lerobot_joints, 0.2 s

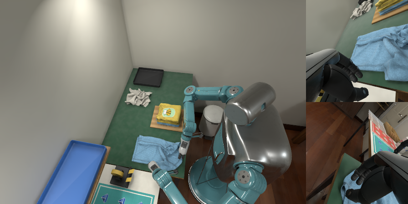R joints 68 26 -89 121 46 -59 26, 341 35 65, -1 0 -100, 31 95 0, 21, tips 15 29 124, 21 65 125, 4 65 125. L joints 48 45 -42 109 61 -69 -1, 509 186 108, 1 0 -100, -70 71 0, 24, tips 15 -28 124, 21 -66 126, 4 -67 125. Torso joints 281. Base. Camera 413 486 1195, 15 -60 -78, -98 -17 -5
{"right_j1.pos": 68.5, "right_j2.pos": 26.4, "right_j3.pos": -89.1, "right_j4.pos": 121.3, "right_j5.pos": 45.7, "right_j6.pos": -59.0, "right_j7.pos": 25.7, "right_grip.pos": 22, "right_thumb_x.pos": 15.3, "right_thumb_y.pos": 28.7, "right_thumb_z.pos": 124.4, "right_index_x.pos": 21.0, "right_index_y.pos": 64.6, "right_index_z.pos": 125.3, "right_middle_x.pos": 4.1, "right_middle_y.pos": 65.1, "right_middle_z.pos": 125.4, "left_j1.pos": 48.1, "left_j2.pos": 45.5, "left_j3.pos": -41.8, "left_j4.pos": 108.5, "left_j5.pos": 60.7, "left_j6.pos": -68.9, "left_j7.pos": -1.2, "left_grip.pos": 25, "left_thumb_x.pos": 14.7, "left_thumb_y.pos": -27.6, "left_thumb_z.pos": 124.4, "left_index_x.pos": 21.0, "left_index_y.pos": -66.3, "left_index_z.pos": 125.5, "left_middle_x.pos": 4.2, "left_middle_y.pos": -66.6, "left_middle_z.pos": 125.1, "t1.pos": 281.2, "forward.pos": 0.0, "left.pos": 0.0, "turn_left.pos": 0.0}

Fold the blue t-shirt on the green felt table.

{"right_j1.pos": 68.7, "right_j2.pos": 27.2, "right_j3.pos": -87.9, "right_j4.pos": 122.7, "right_j5.pos": 45.1, "right_j6.pos": -60.7, "right_j7.pos": 28.2, "right_grip.pos": 22, "right_thumb_x.pos": 15.2, "right_thumb_y.pos": 28.9, "right_thumb_z.pos": 124.4, "right_index_x.pos": 21.1, "right_index_y.pos": 64.5, "right_index_z.pos": 125.4, "right_middle_x.pos": 4.0, "right_middle_y.pos": 65.0, "right_middle_z.pos": 125.4, "left_j1.pos": 48.1, "left_j2.pos": 45.4, "left_j3.pos": -41.8, "left_j4.pos": 108.5, "left_j5.pos": 60.6, "left_j6.pos": -68.9, "left_j7.pos": -1.2, "left_grip.pos": 25, "left_thumb_x.pos": 14.8, "left_thumb_y.pos": -28.0, "left_thumb_z.pos": 124.3, "left_index_x.pos": 20.9, "left_index_y.pos": -65.5, "left_index_z.pos": 124.9, "left_middle_x.pos": 4.2, "left_middle_y.pos": -65.9, "left_middle_z.pos": 125.0, "t1.pos": 281.2, "forward.pos": 0.0, "left.pos": 0.0, "turn_left.pos": 0.0}
